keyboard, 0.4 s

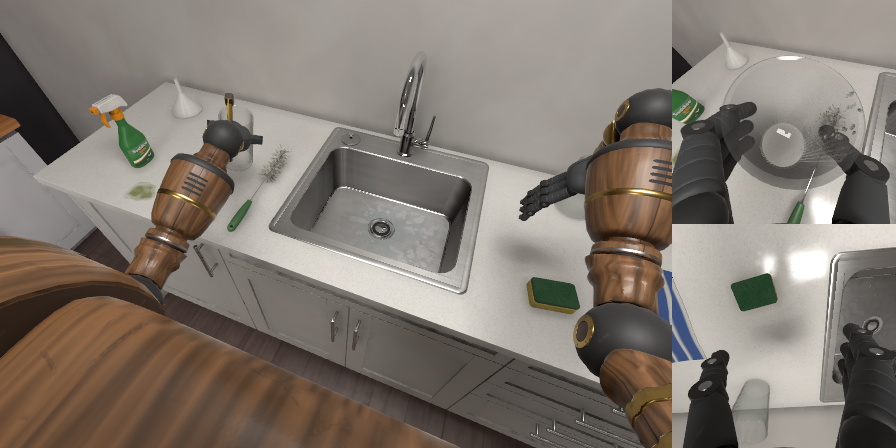R 464 520 435, 0 100 0, -93 0 38, 126, tips 0 -75 145, 23 74 147, 0 74 147, -23 74 147. L -265 544 734, -18 56 81, 97 21 7, 76, tips 0 51 145, 23 -39 147, 0 -43 147, -23 -43 147. Camera 724, 0 78 63, 100 0 0

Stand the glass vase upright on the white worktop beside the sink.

L> a57 f14 w17 k2 q8 l11 x15
